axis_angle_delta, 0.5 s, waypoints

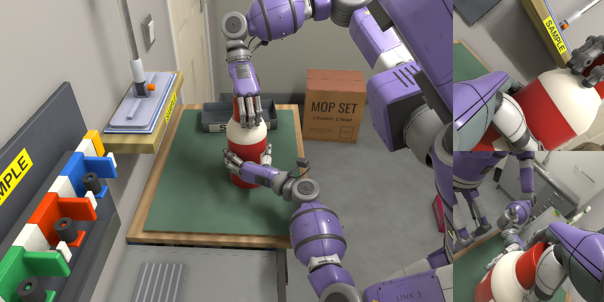R 418 -353 1062, 0 1 -100, -12 99 1, 67, tips -2 4 122, 27 82 125, 6 90 125, -12 87 122. L 426 -342 953, 11 -99 0, -99 -11 0, 96, tips 16 15 122, 20 -110 122, 3 -107 126, -13 -106 122. Base. Camera 494 434 1575, -1 -78 -63, -100 5 -5

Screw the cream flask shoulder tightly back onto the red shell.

right position: 0.2 -0.2 0.4; rotation: -0.06 0.00 1.00 10.0; gripper: 9.2; thumb: 1.0 -1.1 0.1; index: -0.3 2.0 -0.1; middle: -0.1 1.5 0.0; ring: 0.0 1.4 0.0
left position: -0.2 -0.3 -0.1; rotation: 0.36 -0.43 0.83 0.2; thumb: 0.0 1.5 -0.9; index: 0.0 -1.2 -1.0; middle: 0.0 -1.5 -1.0; ring: 0.0 -1.3 -0.8
base: 0.0 0.0 0.0
